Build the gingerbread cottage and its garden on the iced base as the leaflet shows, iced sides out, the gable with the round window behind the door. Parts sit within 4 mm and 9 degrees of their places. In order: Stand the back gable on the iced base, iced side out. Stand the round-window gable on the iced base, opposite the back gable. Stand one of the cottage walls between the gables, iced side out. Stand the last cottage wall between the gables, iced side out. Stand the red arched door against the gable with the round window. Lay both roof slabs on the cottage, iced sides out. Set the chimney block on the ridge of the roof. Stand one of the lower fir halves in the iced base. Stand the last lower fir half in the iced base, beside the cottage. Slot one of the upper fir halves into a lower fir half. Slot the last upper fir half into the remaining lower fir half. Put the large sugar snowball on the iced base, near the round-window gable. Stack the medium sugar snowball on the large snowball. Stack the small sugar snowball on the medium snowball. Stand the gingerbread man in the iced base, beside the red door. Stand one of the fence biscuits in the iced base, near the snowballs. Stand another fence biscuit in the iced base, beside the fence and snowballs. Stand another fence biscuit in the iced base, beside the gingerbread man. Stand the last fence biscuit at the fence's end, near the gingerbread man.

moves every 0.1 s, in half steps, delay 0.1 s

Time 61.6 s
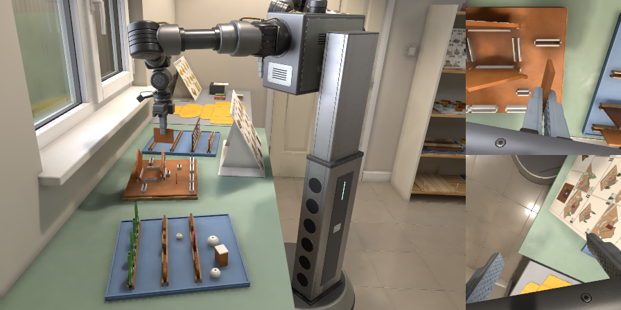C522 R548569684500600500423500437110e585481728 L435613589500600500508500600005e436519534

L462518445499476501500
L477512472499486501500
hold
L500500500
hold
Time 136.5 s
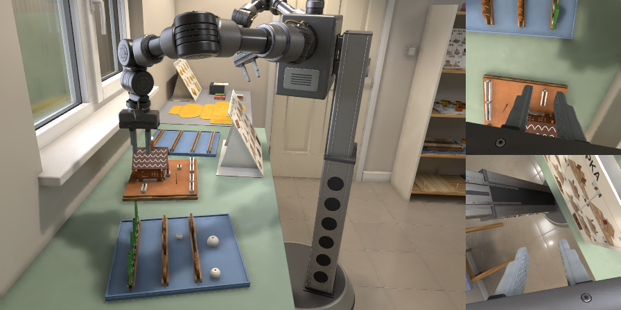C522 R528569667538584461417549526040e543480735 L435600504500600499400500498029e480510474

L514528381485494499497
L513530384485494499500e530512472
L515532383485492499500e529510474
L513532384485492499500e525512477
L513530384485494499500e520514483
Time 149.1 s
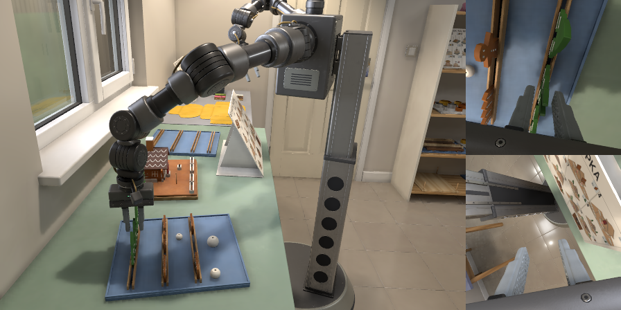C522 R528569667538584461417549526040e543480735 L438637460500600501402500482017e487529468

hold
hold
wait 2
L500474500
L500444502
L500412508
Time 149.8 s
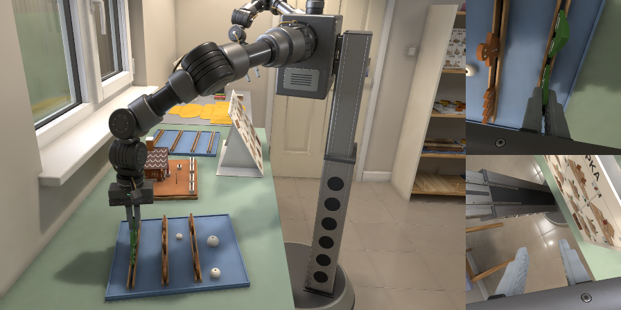C522 R528569666538584461417549526040e543480735 L438634460500600501402500482006e488528467

L500394516
L497384530
L496386542
L492400562e504464499
L491418582500502498500
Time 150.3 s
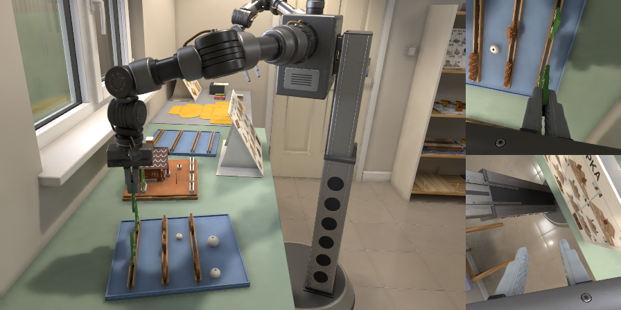C522 R528569667538584461417549526040e543480735 L438608466499600501402499482006e495519461

L488438602
L489456614500502498500
L488466618e456470538
L490470618502502500500e455464542
L488470618502502500500e450462549
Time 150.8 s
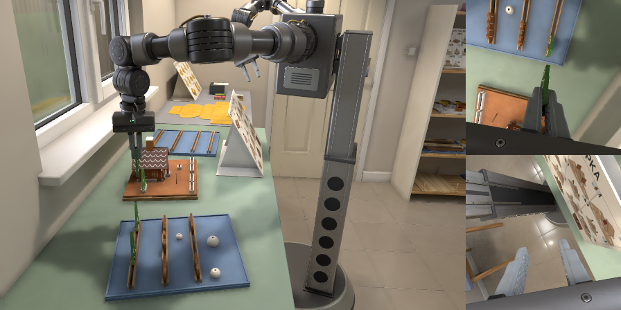C522 R528569667538584462417549526040e543480735 L435595492500600500401500483006e489512466

L490472618e448464556
L488470618500502500500e445466563
L488470618500504500500e449460568
L488470618e450458574
L488472618502502500500e451464580
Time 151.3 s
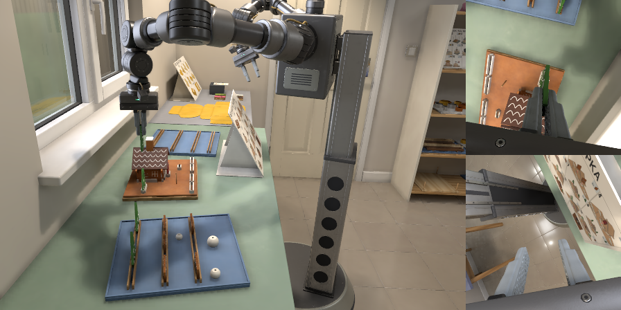C522 R528569666538584462417549526040e543480735 L432588521500600500401500486006e476503480

L488472618e454470583
L488476618502502500500
L486480621
L488486620500502500500
L488494618500502500500
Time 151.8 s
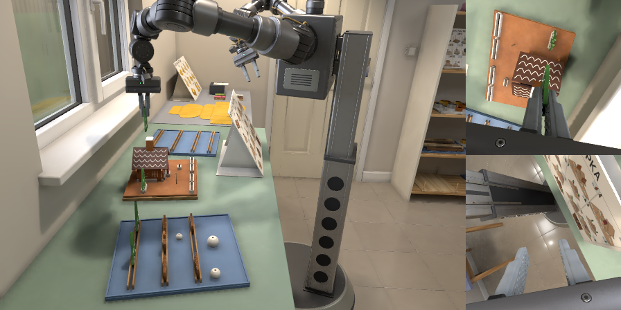C522 R528569666538584462417549526040e543480735 L429582551500600500401500487006e464495502

L488500620
L489516618500502500500
L490536610
L491566589500502502500
L491590566502502501500
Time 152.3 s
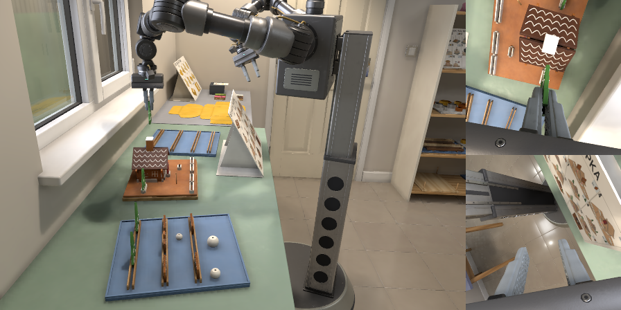C522 R528569667538584462417549526040e543480735 L426586580501600500401501488006e456497528

L491608547
L488616534
L485620524e495574548
L484616518e499574546
L487598513
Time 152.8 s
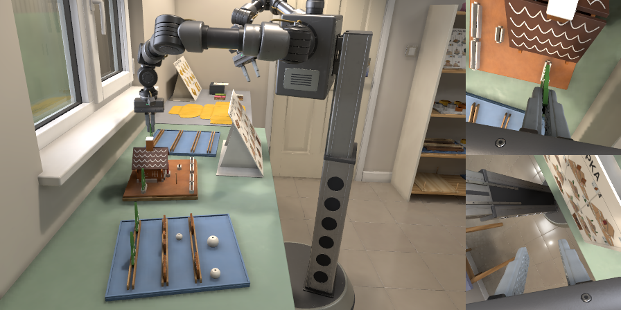C522 R528569666538584462417549526040e543480735 L423613590501600501401501489006e453515543

L489576507
L492542502
hold
L500502498
hold
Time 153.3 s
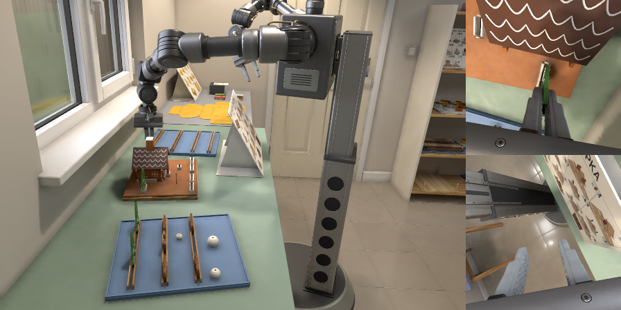C522 R528569667538584461417549526040e543480735 L421627592500600501401500489006e454526550

hold
L500508500500502500500
L500518502
L502520501
L502516500
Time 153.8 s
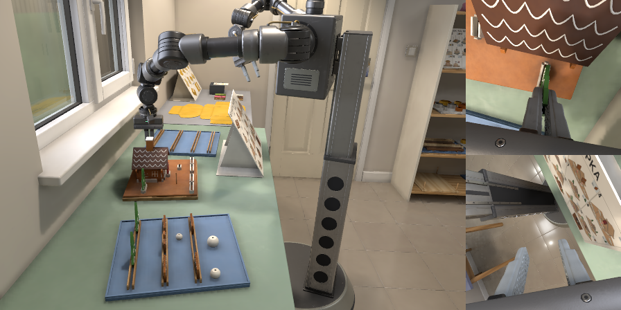C522 R528569667538584461417549526040e543480735 L421629592500600501401500490006e454527550

L500514500
L500516500
L500518500
L500518500
hold
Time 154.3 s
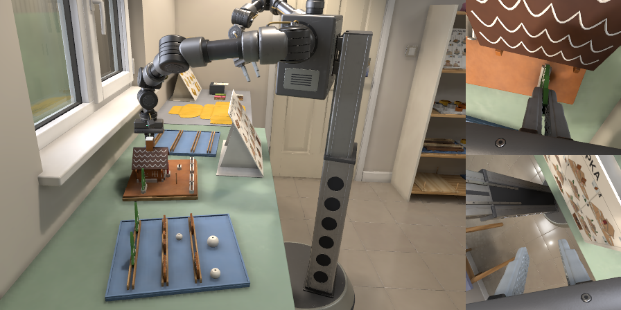C522 R528569667538584461417549526040e543480735 L421633592500600501401500490006e455530551

hold
L500502500500500500518
hold
hold
hold
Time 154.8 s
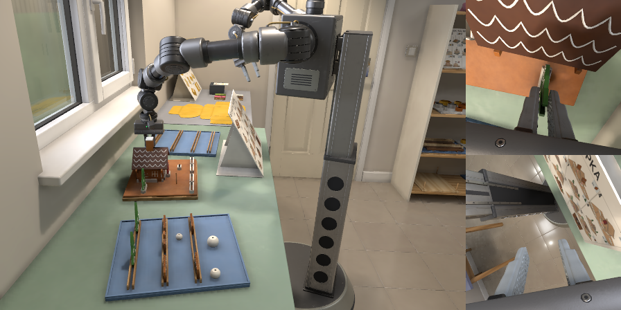C522 R528569667538584461417549526040e543480735 L421634592500600501401500490019e455531552

L500496500
L502480500
L501458498
L499430496
L502412489
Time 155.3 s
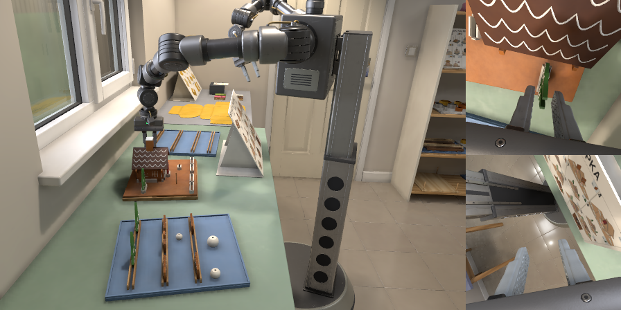C522 R528569667538584461417549526040e543480735 L422629592500600501401500490024e455529550

L504404466498500500500e495424452
L508408440496498499500
L510414421
L510422415498498499500
L512436405498498499500
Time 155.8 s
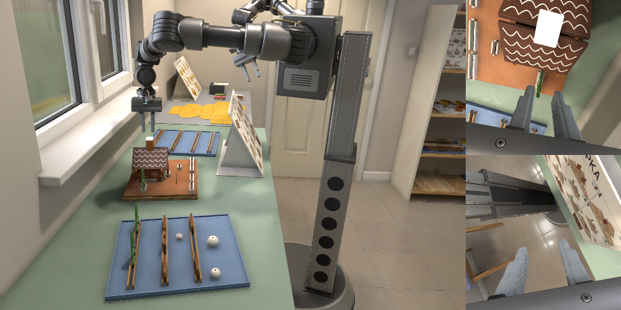C522 R528569667538584461417549526040e543481735 L423606580500600499401499489024e454512537

L512452398495498497500
L514476389495498497500
L514498388496498499500e521490417
L513516386496498499500
L513526386496498499500
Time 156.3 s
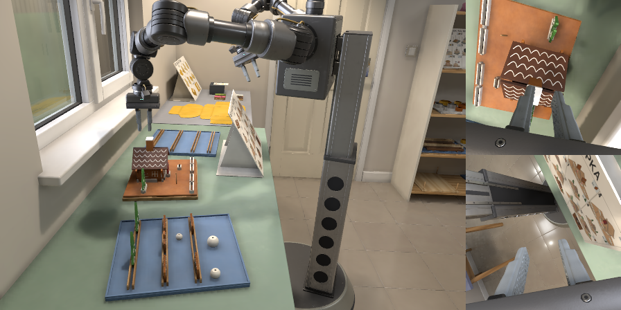C522 R528569667538584461417549526040e543481735 L426599554500600496401500487024e458505514

L516536387495498497500
L514536389494498499503
L514536389494498499500
L513536392496498499500e533514434
L512536390496496499500e533512443
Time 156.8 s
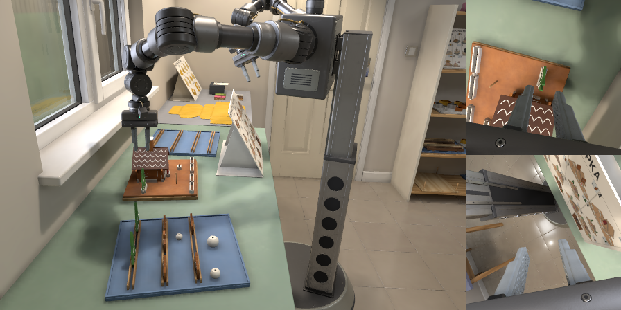C522 R528569667538584461417549526040e543480735 L429607526501600492401500486027e465509495

L514538389e537518440
L514536389496498501500e541534439
L512534390496498499500
L514538389494498499500
L513536394e537530456
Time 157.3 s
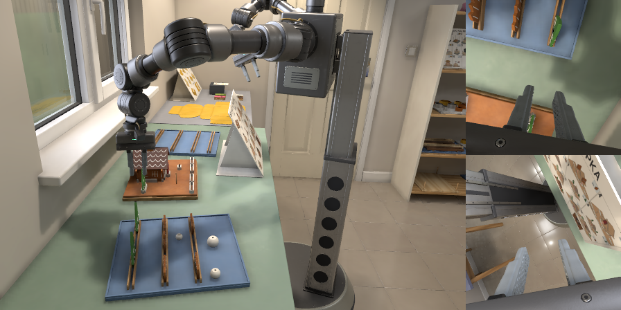C522 R528569666538584461417549526040e542480735 L433616498503599489401501484027e474515480

L511530411496498501500e530528464
L508526432
L504514464498498500500
hold
L500500500498500500500
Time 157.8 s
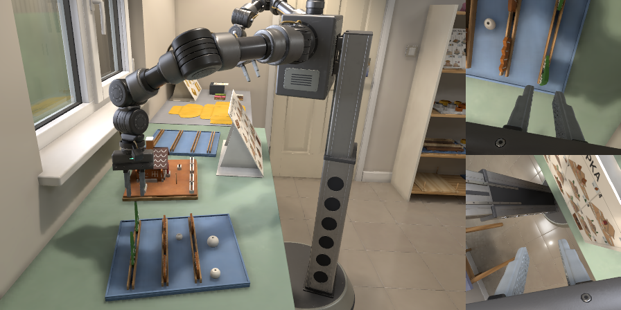C522 R528569666538584462417549526040e543480735 L435623481503599487402500482027e480520473

hold
hold
L500520500
L500542500
L500562500
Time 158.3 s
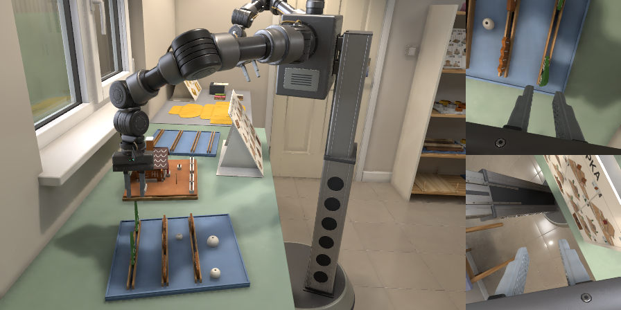C522 R528569667538584461417549526040e543480735 L435625482502599486402500482027e480521474

L498566500
L500556500
L500538500
L500520500
hold
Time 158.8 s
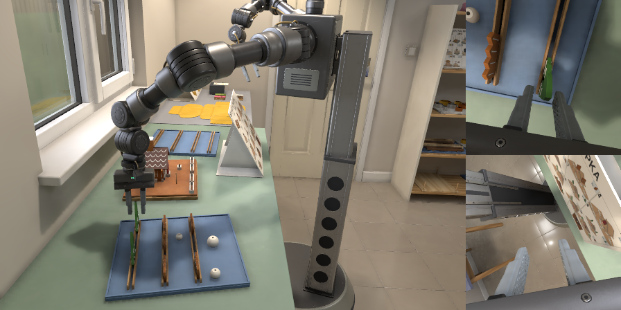C522 R528569667538584461417549526040e543480735 L435638481503599486402500482027e477528478

hold
L500498500500500500473
L500500500
hold
hold
hold
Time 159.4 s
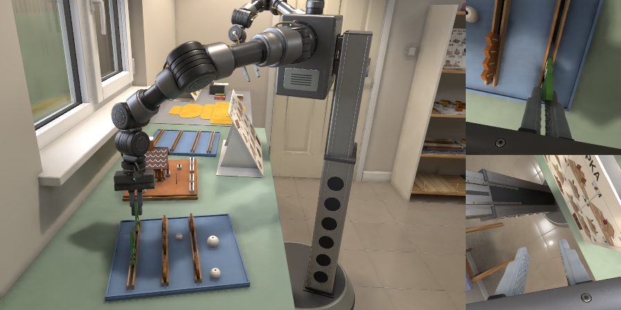C522 R528569667538584461417549526040e543480735 L435639481503599486402500482006e477529478

hold
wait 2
L500474502
L499448506500504500500
L499428529500514500500
L500422558500524500500
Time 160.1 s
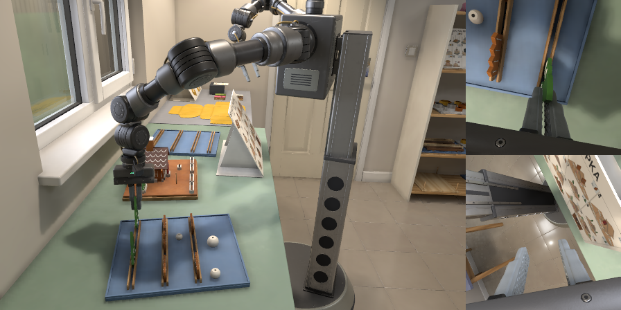C522 R528569666538584461417549526040e543480735 L434632482502599486401500484005e478526477

L497424583500534500500
L496432594500540498500
L496440602500544498500
L496444602500544498500
L496442604500544500500e470466538
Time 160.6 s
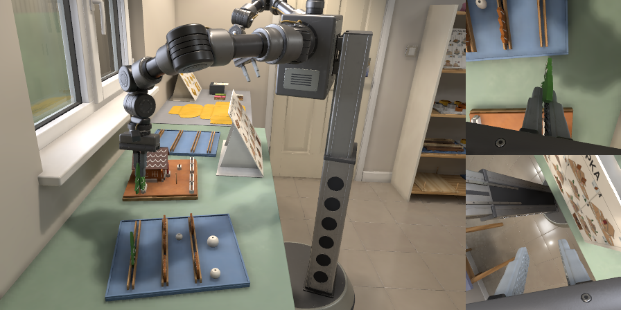C522 R528569667538584461417549526040e543480735 L434615504498599486401500516005e476518478

L496442604500544500500e466462547
L497442606500544500500
L497442606500544498500e465456560
L496442604500542498500e467454566
L496442604500544498500e469448569
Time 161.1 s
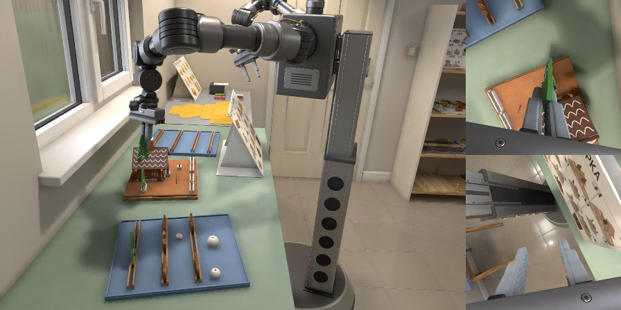C522 R528569667538584461417549526040e543480735 L433601529493599487414500551005e468509490

L497442606502544500500e473442576
L497446608502546500500e477446576
L497456608500546500500e478462579
L495470614500548500500e477476584
L495496614500548500500e477492590
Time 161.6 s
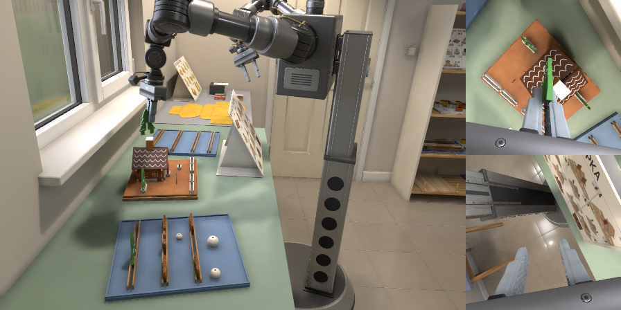C522 R528569667538584462417549526040e543480735 L432588556489599491440500580005e461496509

L494520613500548500500e477508590
L497548606500544500500e478528586
L496566596502538500500
L491582582502534501500
L484586570500530502500
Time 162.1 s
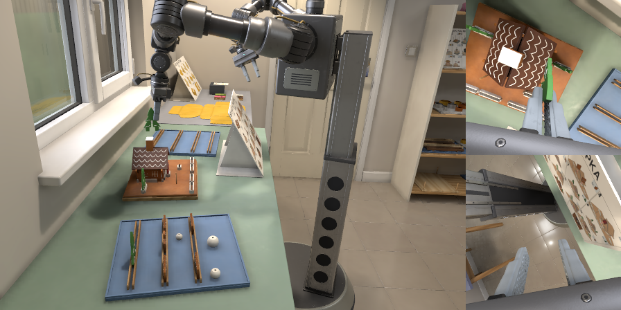C522 R528569667538584461417549526040e543480735 L431597583487599496474501597005e455500531

L476576553500524502500
L472556536500516502500
L477530516
hold
hold
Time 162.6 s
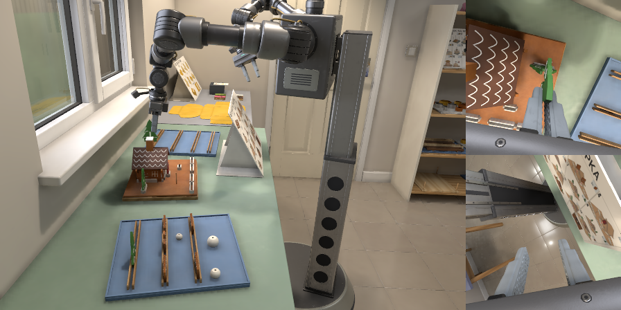C522 R528569667538584461417549526040e543480735 L425611593486599498489501599005e454512545

hold
hold
L498516500
L498534499502500500500
L498552499
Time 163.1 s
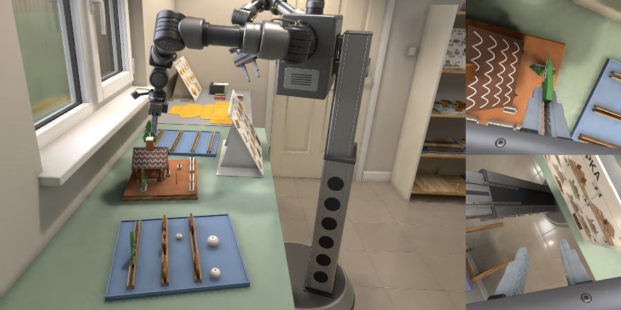C522 R528569667538584461417549526040e543480735 L425613593486599498489500599005e454512545

L500558498
L500554500
L500544500
L500532500
L502524500
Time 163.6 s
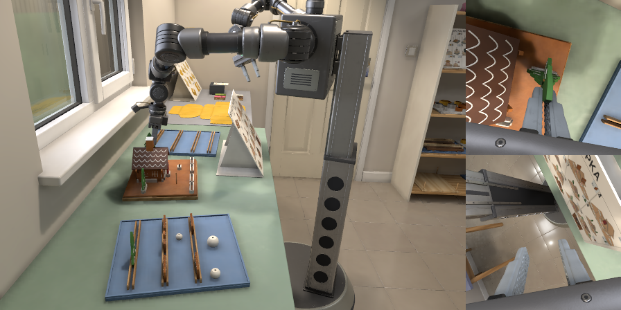C522 R528569667538584461417549526040e543480735 L425626592486599499489500599005e454522546

L500516500
L500514500
L500512500
L502510500
L500506500
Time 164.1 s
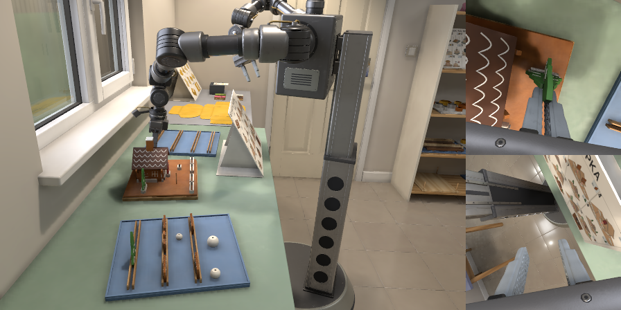C522 R528569667538584461417549526040e543480735 L425630593486599499489499599005e454525547

hold
hold
hold
L500508500
L500518500
L502526500
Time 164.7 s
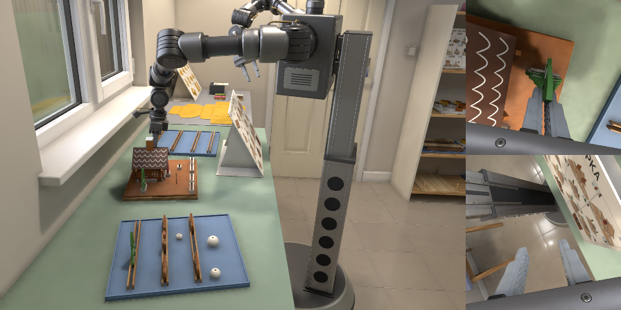C522 R528569667538584461417549526040e543480735 L425631593486599499489499599005e454526547

L500524500
L500516500
L500506500
hold
hold
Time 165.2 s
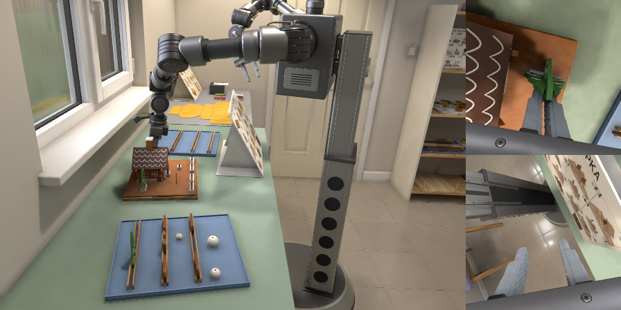C522 R528569667538584461417549526040e543480735 L425635593486599499489500599005e454529548

hold
R505492513 L500502500500500498513
R513482530 L502498500
R525480554e556506536 L504482499
R533486570e569518545 L506458501
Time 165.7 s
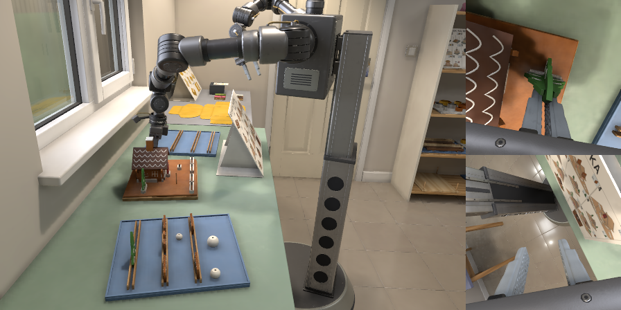C522 R529567670538584461417549526040e546480736 L425635592486599499489500599013e454529549

R538496581e571534549 L509428502
R538508581e564534542 L517408502
R531516567 L534398494
R521520544 L551400488
R511514522 L565408480e504426458
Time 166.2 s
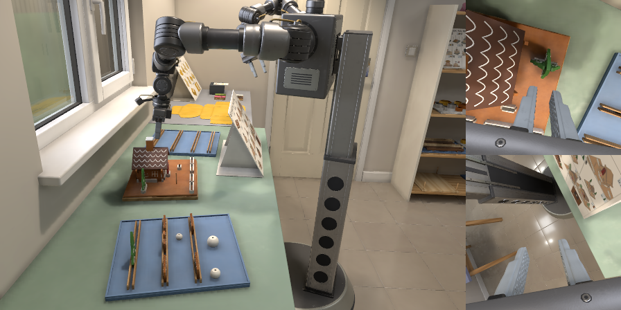C522 R538568688537584461417549526040e562486747 L430615592486599499489500599018e453517543

L571414479
L569434479
L560454483
L535478492
L514492497
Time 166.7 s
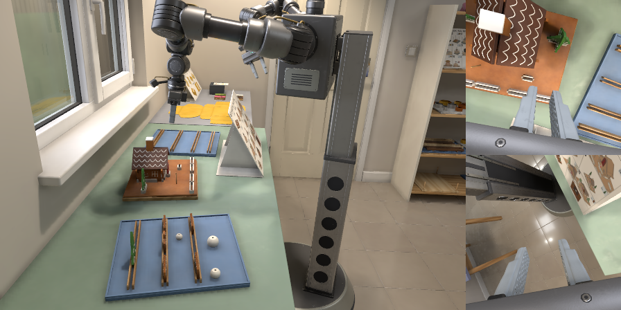C522 R539569690538584461417549526040e564488748 L446598588485599499489499599018e455503535

hold
hold
hold
B500500505
R500500500 B500500518
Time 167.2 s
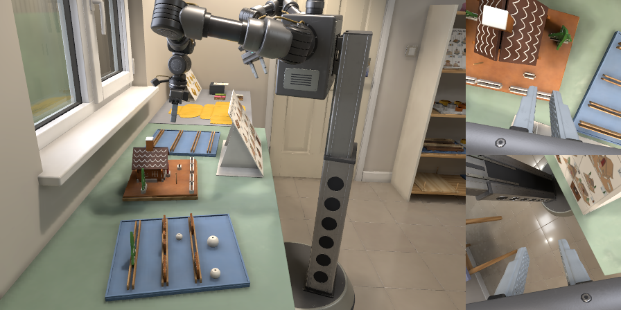C522 R538569690538584461417549526040e564487748 L446598588486599499489500599018e455502535

L500500498 B500500536
B500500551
R495498493 L499502492 B500500560
B500500561
B500500552
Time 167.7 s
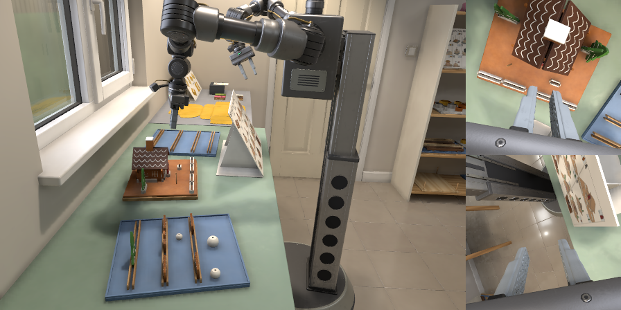C522 R523569681544584468414549512040e542487743 L449598564487599496473500596018e465502517

L502498502 B500500538
R504502506 B500500520
L500498506
L500498506
R502500502
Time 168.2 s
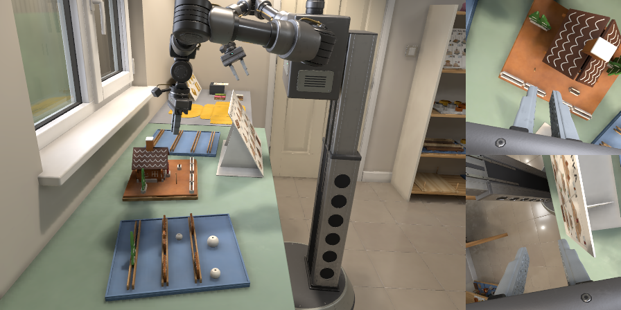C522 R516569674547584472413549504040e525488737 L453598552487599495464500593018e475502503

L500500500
R500498498
hold
hold
L497496474500490500500
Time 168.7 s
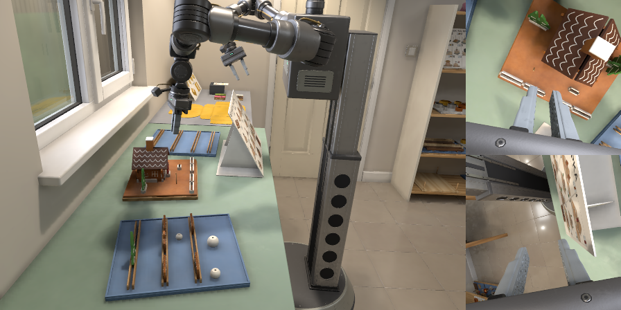C522 R516569675546584472413549504040e525488737 L453598552487599495464500593018e475502503

L493494444500480500500
L490496408500468500500
L488504388500460500503
L486510376500454500500
L486514376500454500500e541508423
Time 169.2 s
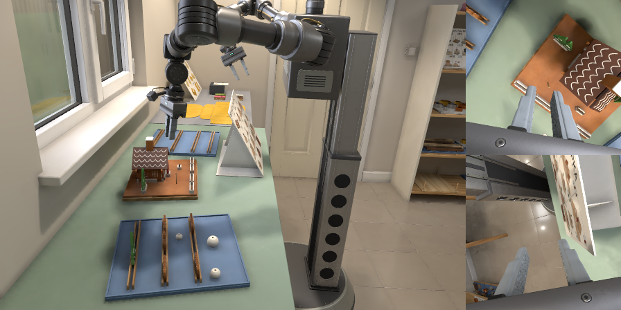C522 R516569675546584472413549504040e526488737 L451598534489599492444500583021e479502491

L486516378500454500500
L486518382500456500500
L486522382498456500500
L488526380498456500504
L488528382500456502500
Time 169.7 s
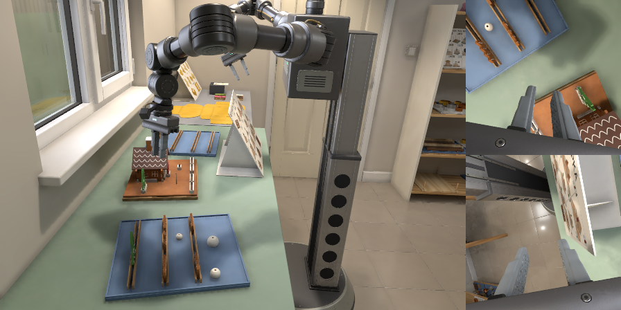C522 R516569675546584472413549504040e526488737 L447602503493599489416500554021e489506474

L488528382500456502500e529518465
L486530382498456500500
L486532384498458500500
L488538386500458500500
L486540384500458502500
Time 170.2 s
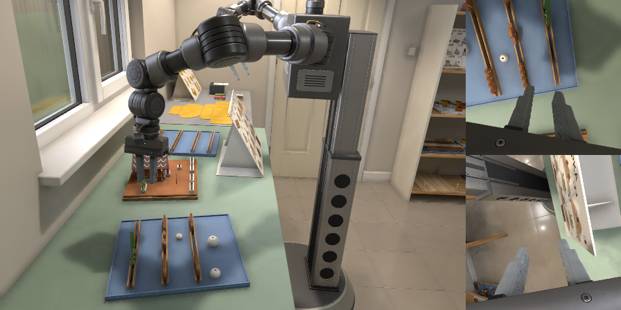C522 R516569675546584472413549504040e526487737 L444610474498599487402500520025e496512466

L488542386498458502500
L488544390498458502500
L490542410498466500500
L489536434500476500500
L493522466500486500500
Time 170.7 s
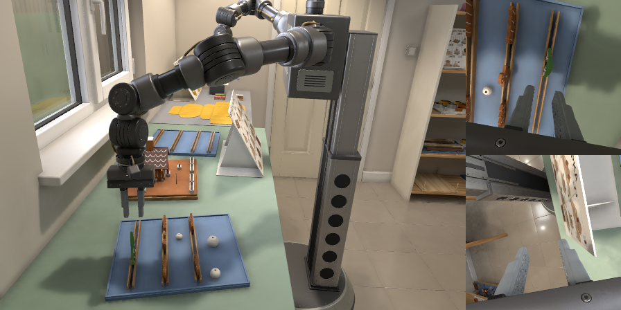C522 R516569674546584472413549504040e526487737 L441621448502599487401500486025e494523467

hold
L500500500498500502500
hold
hold
hold
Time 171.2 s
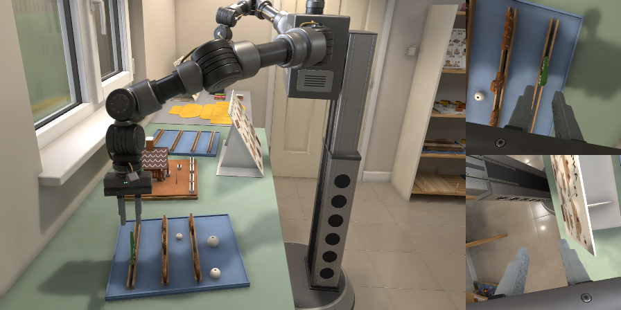C522 R516569675546584472413549504040e525487737 L441623445502599486402500482025e492526470

L500522502
L500544502500500498500
L502562502
L500566502
L500556500
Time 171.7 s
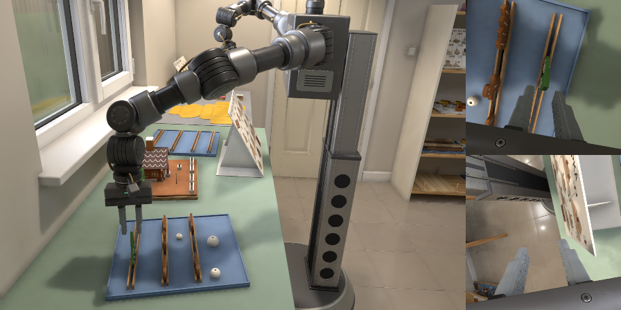C522 R516569675546584472413549504040e525487737 L441632445503599486402501482025e491532473

L500540500
L500520500
hold
hold
L500500500500500500475
hold
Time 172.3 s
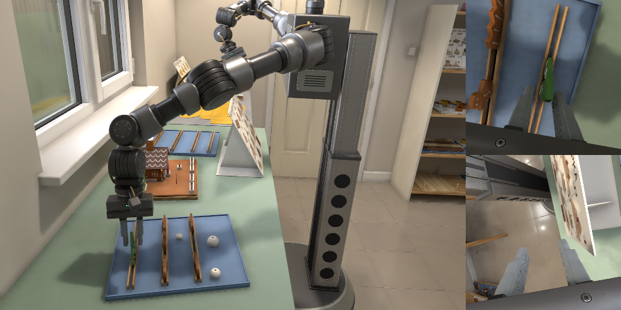C522 R516569675546584472413549504040e525487737 L441639445503599486402500482025e489539477

hold
hold
hold
hold
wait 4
L500478500
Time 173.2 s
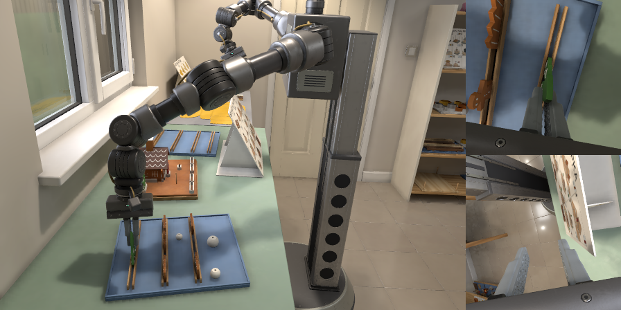C522 R516569675546584472413549504040e525487737 L441639445503599486402501482005e489540477

L500454506500502500500
L495436528500516500500
L495434558500530500500
L490440582500544500500
L490450596500552500500
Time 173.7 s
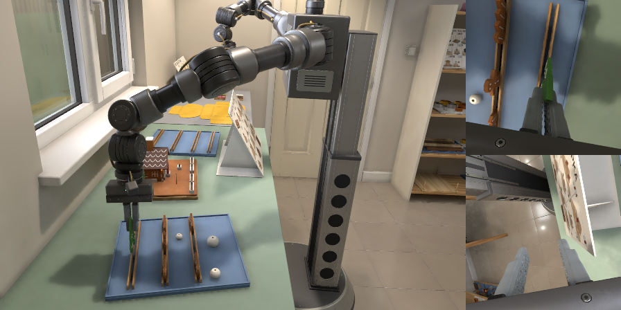C522 R516569674547584472413549504040e525487737 L440628451501599486400500493005e492529471

L488458604502556500500
L488462606502556498500
L486466608500556498500
L486470608500558500500e480468526
L488472608500558500500
